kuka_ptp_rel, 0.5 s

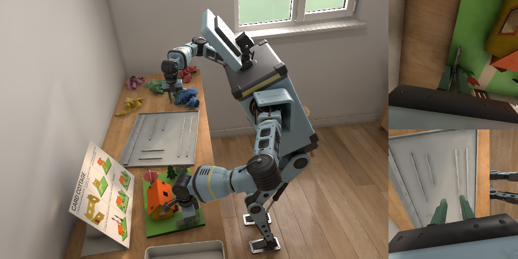R joints 134 46 -102 108 -77 88 -30, 479 -217 210, 0 -1 -100, -100 -1 0, 30. L joints 113 78 -107 99 -93 72 -149, 433 492 28, -1 -1 -100, 16 -99 1, 15. Torso joints 417. Base. Camera 350 1296 1036, 2 -82 -57, -99 4 -10

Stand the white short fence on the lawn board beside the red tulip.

R: PTP_REL {A1 -0.01, A2 0.07, A3 -0.01, A4 0.08, A5 -0.02, A6 -0.03, A7 0.01}
L: PTP_REL {A1 2.36, A2 1.44, A3 2.39, A4 1.78, A5 0.83, A6 4.65, A7 0.57}
L: GRIP(10.4)
